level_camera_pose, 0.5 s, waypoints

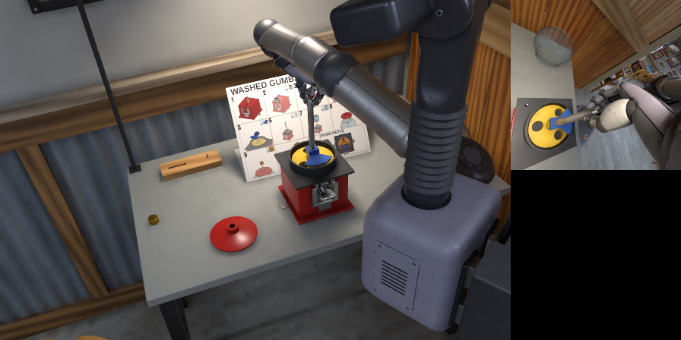R 74 625 1072, 0 100 0, 88 0 -47, 8, tips 13 28 104, 20 48 105, 5 50 106, -9 36 47. Base. Camera 1715, -7 61 79, 99 11 0
R518656518500600500588500453008t500500500i500500500m500500500r500500500 B500500500

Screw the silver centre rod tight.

R518656518500600500596500471012t500497500i500503500m500503500r499500499
